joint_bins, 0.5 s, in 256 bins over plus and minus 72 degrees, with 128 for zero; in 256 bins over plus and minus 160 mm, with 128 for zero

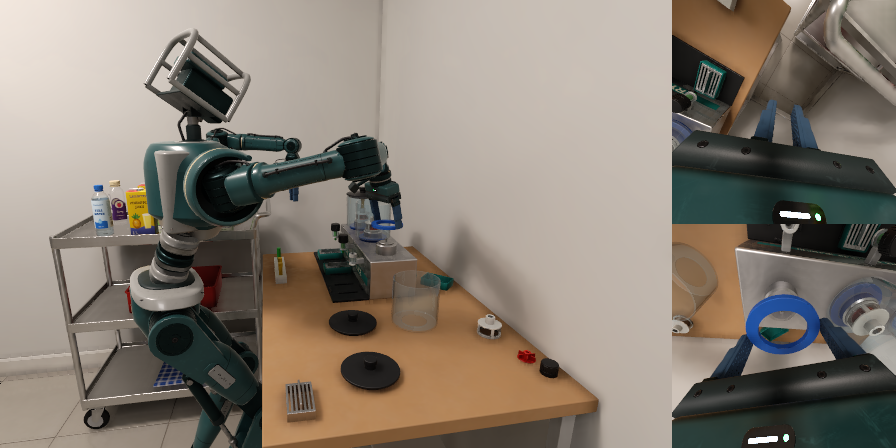R joints 109 44 -105 97 -88 78 -127, 529 -210 221, 24 -1 -97, 0 100 -1, 95. L joints 117 59 -115 100 104 -87 37, 458 314 212, -1 0 -100, 1 100 0, 22. Torso joints 365. Base. Camera -182 -1109 504, 49 83 -25, 86 -51 0

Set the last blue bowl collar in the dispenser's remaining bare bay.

125 128 127 129 125 125 129 206 128 128 128 128 128 128 128 51 128 128 128 128
